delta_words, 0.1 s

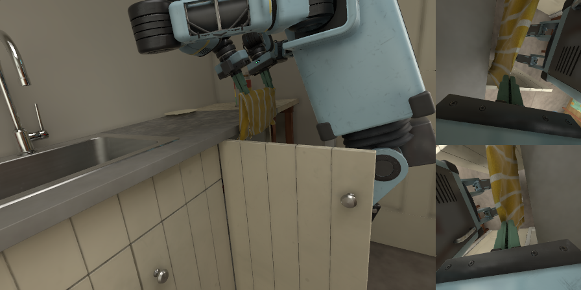R 207 40 955, 21 94 -28, -75 34 56, 2. L 87 40 798, 34 94 -8, 76 -33 -56, 2. Base. Camera 1064, -3 26 96, 99 12 0

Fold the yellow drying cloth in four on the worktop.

R left 1 close 2 L up 1 close 2 B500500500
